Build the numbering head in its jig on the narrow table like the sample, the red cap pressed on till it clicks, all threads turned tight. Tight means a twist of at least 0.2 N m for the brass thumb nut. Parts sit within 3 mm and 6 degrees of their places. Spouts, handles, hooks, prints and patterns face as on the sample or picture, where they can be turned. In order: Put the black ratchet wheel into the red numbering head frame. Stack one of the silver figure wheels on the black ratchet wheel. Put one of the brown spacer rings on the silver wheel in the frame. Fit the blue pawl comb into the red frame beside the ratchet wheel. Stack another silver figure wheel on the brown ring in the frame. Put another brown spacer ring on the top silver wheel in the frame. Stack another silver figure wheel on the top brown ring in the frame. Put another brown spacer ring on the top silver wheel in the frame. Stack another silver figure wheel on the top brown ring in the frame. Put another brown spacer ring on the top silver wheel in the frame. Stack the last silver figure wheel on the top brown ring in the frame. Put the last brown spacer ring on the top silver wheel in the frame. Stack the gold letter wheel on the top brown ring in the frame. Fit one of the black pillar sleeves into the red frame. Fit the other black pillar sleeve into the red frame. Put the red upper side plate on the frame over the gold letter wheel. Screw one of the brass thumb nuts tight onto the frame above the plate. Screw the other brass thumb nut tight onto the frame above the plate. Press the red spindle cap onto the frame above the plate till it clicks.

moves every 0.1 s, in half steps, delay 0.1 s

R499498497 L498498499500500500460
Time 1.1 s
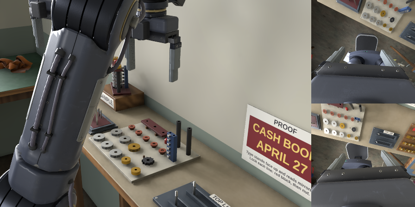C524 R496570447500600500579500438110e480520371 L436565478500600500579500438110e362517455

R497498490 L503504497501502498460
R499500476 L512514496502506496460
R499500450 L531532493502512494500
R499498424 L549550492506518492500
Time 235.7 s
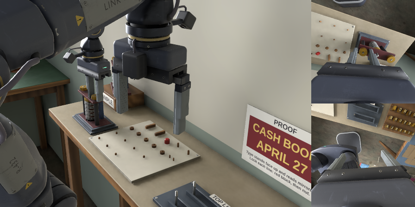C524 R496569389500600500579500438110e452527326 L451617523500600500423500564035e382539492

L499498497500394500500
L499498497500390500500
L498498499500390500500
L498498499499390502500
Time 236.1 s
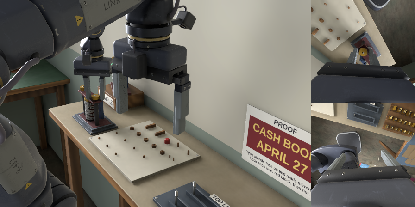C524 R496569389500600500579500438110e452527326 L451617522500600500400500492035e384536489

L498498499499392502500
L499498497502392501500
L499498497502390501500
L498498499500390500500
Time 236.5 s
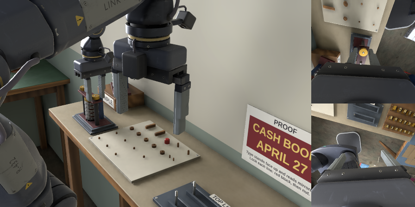C524 R496569389500600500579500438110e452527326 L451617522500600500437500423035e387534485

L498500499500392500500
L498498499500392500500
L499498497499392502500
L498498499499392502500
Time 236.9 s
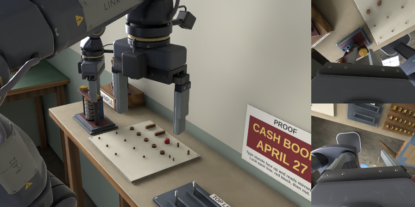C524 R496569389500600500579500438110e452527326 L451617522500600499512499401035e390532481

L498500499502390501500
L498500499502390501500
L499498497500390500500
L498498499500390500500
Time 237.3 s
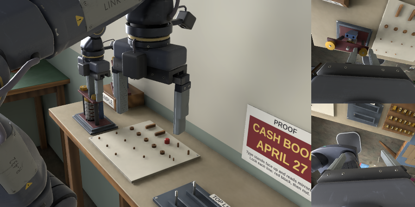C524 R496569389500600500579500438110e452527326 L451617522499600499580500440035e394531477

L498498499500392500500
L498498499500392500500
L498498499500392500500
L499500497500390500500
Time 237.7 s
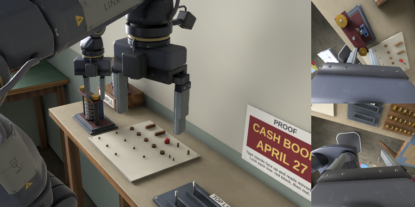C524 R496569389500600500579500438110e452527326 L451617522500600499599500517035e398529473

L499500497500392500500
L498500499499392502500
L498498499499392502500
L498498499502408501500
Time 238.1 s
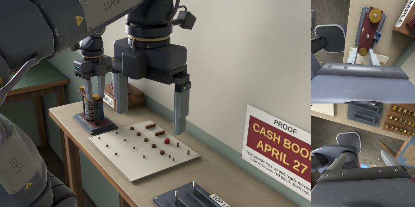C524 R496569389500600500579500438110e452527326 L451617522500600498557501582035e402529469

L498498499502450501500
L498498499500486500500
hold
hold
